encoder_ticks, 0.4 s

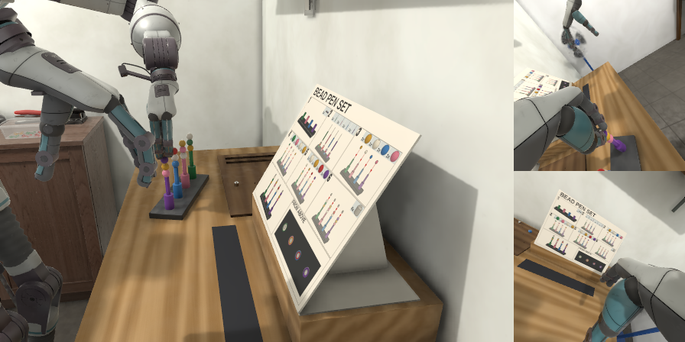R joints 67 85 -75 136 -136 60 -118, 489 -348 288, 0 0 -100, 100 0 0, 119, tips 21 -14 152, 30 130 154, 6 130 155. L joints 83 54 -103 123 69 -38 -1, 474 73 177, 1 1 -100, -28 96 1, 1, tips 22 -47 153, 33 -69 155, 9 -67 154. Torso joints 565. Base. Camera 720 -845 482, -1 93 -37, 100 1 -1
2807,3020,1198,3594,506,2735,710,119,21,-14,152,30,130,154,6,130,155,2989,2667,881,3448,2829,1617,2033,1,22,-47,153,33,-69,155,9,-67,154,565,0,0,2048

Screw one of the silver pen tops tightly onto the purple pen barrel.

2806,3019,1197,3594,505,2735,710,119,21,-14,152,30,130,154,6,130,155,3043,2614,843,3350,3214,1554,1482,0,23,-57,150,32,-62,153,9,-64,152,566,0,0,2048
